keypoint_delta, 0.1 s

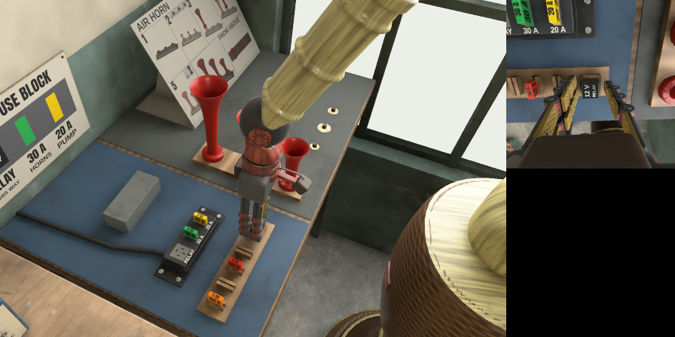R 29 716 499, -1 100 1, 41 0 91, 46. Base. Camera 762, 2 74 67, 100 -3 0

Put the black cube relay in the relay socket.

R500501500517499536484499464 B500500500
